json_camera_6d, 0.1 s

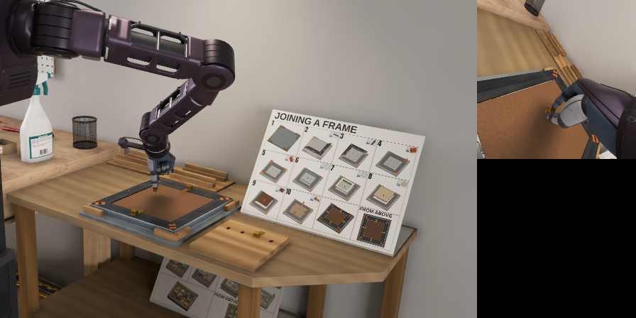R -219 65 1506, -6 96 29, 8 -28 96, 2, tips 13 29 105, 14 51 105, 6 38 53, -9 36 47, -18 35 43. Base. Camera 585, 6 -95 -29
{"arm": {"position": [-0.219, 0.065, 1.506], "rotation": [-0.995, -0.082, 0.060, 0.081, -0.283, 0.956], "gripper": 0.002, "thumb": [0.013, 0.029, 0.105], "index": [0.014, 0.051, 0.105], "middle": [0.006, 0.038, 0.053], "ring": [-0.009, 0.036, 0.047], "little": [-0.018, 0.035, 0.043]}, "base": [0.000, 0.000, 0.000]}

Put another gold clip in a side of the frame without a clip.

{"arm": {"position": [-0.270, 0.052, 1.538], "rotation": [-0.931, -0.161, 0.328, 0.361, -0.256, 0.897], "gripper": 0.000, "thumb": [0.014, 0.041, 0.101], "index": [0.015, 0.040, 0.102], "middle": [0.006, 0.038, 0.053], "ring": [-0.009, 0.036, 0.046], "little": [-0.018, 0.034, 0.044]}, "base": [0.000, 0.000, 0.000]}
